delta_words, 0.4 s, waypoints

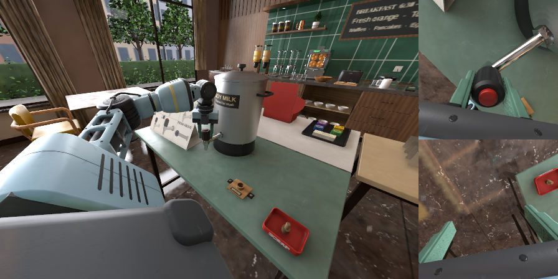R 324 120 -32, 0 100 0, -50 0 86, 110. L -16 322 577, -1 100 0, 99 1 -10, 41. Camera 475, 0 51 86, 100 0 0

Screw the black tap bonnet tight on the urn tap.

R right 0 L right 0 tipaway 1 open 12
